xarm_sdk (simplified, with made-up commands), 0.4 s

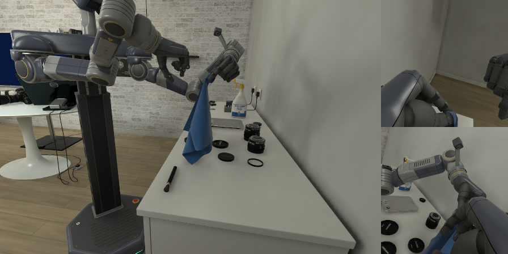R 523 155 316, -28 41 -86, 4 91 42, 14, tips 15 27 124, 15 67 125, 6 44 74, -10 40 66, -21 39 59. L 567 261 311, -9 -77 -63, -96 23 -15, 0, tips 15 -41 126, 17 -54 126, 7 -45 63, -10 -42 56, -22 -42 51. Camera 1041 -164 346, -77 56 -31, 58 81 3
right.set_servo_cartesian([523.0, 155.2, 315.7, 154.0, -15.8, -174.9])
right.set_gripper_position(120)
right.move_thumb(14.9, 26.8, 124.2)
right.move_index(15.3, 67.0, 125.3)
right.move_middle(6.5, 43.8, 73.8)
right.move_ring(-9.6, 40.3, 66.0)
right.move_little(-21.0, 39.3, 59.5)
left.set_servo_cartesian([567.0, 261.2, 311.2, -166.7, -50.0, -113.7])
left.set_gripper_position(0)
left.move_thumb(15.1, -41.0, 125.7)
left.move_index(16.5, -53.9, 126.3)
left.move_middle(6.6, -45.0, 62.8)
left.move_ring(-10.1, -42.5, 56.1)
left.move_little(-21.9, -42.0, 50.8)

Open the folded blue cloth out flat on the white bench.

right.set_servo_cartesian([526.4, 137.6, 294.7, 149.4, -25.4, -187.1])
right.set_gripper_position(122)
right.move_thumb(14.8, 26.3, 124.1)
right.move_index(15.3, 66.9, 125.3)
right.move_middle(6.4, 43.7, 73.2)
right.move_ring(-9.6, 40.4, 65.7)
right.move_little(-21.2, 39.3, 59.3)
left.set_servo_cartesian([574.1, 268.4, 337.0, -164.0, -47.9, -114.5])
left.move_thumb(17.2, -68.0, 114.7)
left.move_index(21.1, -27.5, 114.2)
left.move_middle(6.6, -44.5, 63.1)
left.move_ring(-10.1, -42.1, 56.1)
left.move_little(-21.3, -41.3, 51.1)
